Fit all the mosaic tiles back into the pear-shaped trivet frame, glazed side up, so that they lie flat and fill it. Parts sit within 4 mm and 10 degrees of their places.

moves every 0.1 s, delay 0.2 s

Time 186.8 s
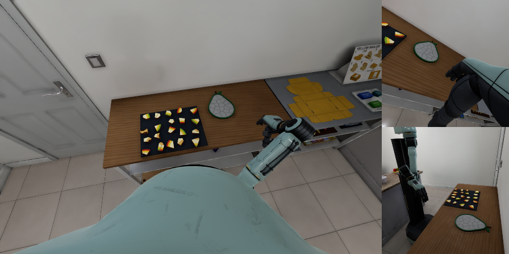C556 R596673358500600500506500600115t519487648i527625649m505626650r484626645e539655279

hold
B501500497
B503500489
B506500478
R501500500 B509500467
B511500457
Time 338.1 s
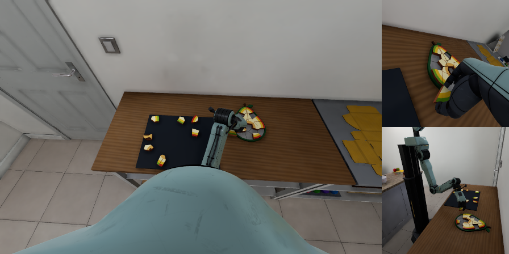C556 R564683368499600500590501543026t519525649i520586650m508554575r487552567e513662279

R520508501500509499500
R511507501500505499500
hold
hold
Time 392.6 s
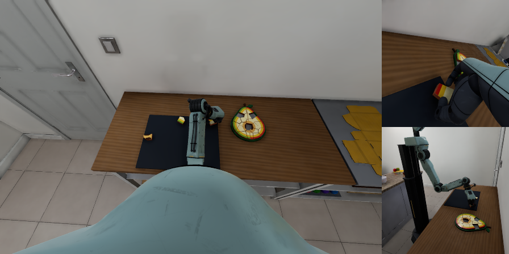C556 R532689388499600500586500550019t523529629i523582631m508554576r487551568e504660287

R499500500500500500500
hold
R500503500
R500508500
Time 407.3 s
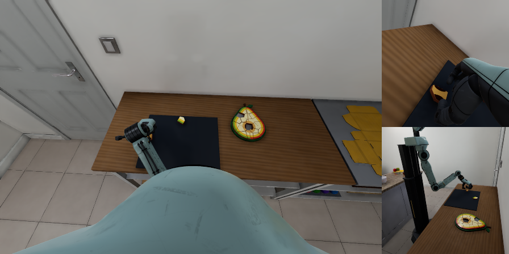C556 R438690362501600500495500600027t522524629i522589630m508552589r487549580e489665267

hold
R500502500t500503500i500497500
R500505500t500502500i500499500
R500507500t500505499i500495499m500500498r500500498
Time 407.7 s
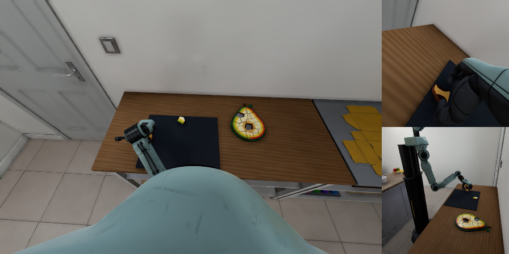C556 R437690362500600500496500600027t522525629i522588630m508552589r487549580e489665266

R501507500t500502500i500498500m500500501r500499500
R501506500i500498500m499500500r500500499
R500504500t501505499i501495499m500500498r500500498
Rt500499500i500500501m500501500r500500501
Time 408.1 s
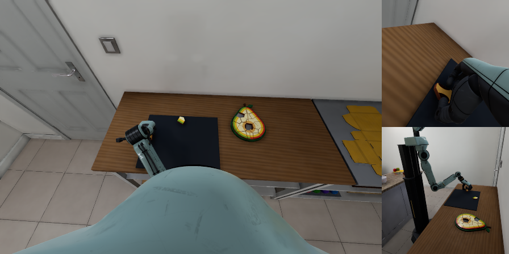C556 R438693362500600500496500600021t522528628i522585630m508552589r487548579e490666265

Rt500502500i500497500m500500499r500501500
Rt500498501i500502501m500500502r500500502
hold
Rt500500501i500499500
Rt500504500i500495500
Rt500505500
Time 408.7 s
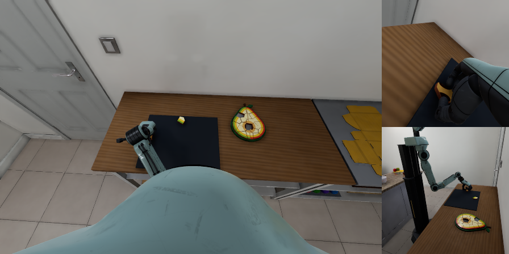C556 R437694362500600500496500600020t522529629i523584630m508552589r487548580e490666265

Ri501495500
Rt500500499i500498499
Rt500505497i501494497m500500497r500500497
Rt501509496i502491496m500500496r500500496
Rt501511496i502490496
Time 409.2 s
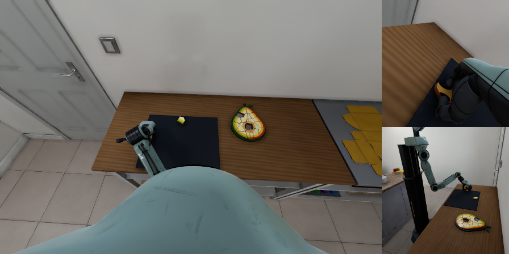C556 R437694362500600500496500600016t522531629i523580631m508552589r487548580e490666265

Rt501512496i502488495m500500496r500500496
R500497500m500500496
R500494500m500500496r500500497
R501489501m500500496r500501497
